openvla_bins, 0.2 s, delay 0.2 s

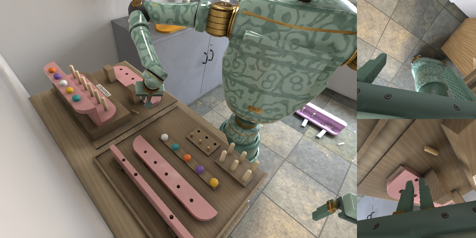R -148 -95 837, -32 28 90, -94 4 -35, 12. L 428 282 485, -5 67 74, -91 -34 25, 110. Base. Camera 638, 5 -68 -74

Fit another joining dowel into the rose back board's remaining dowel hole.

124 132 124 143 108 111 93 128 128 128 128 128 128 255 128 128 128
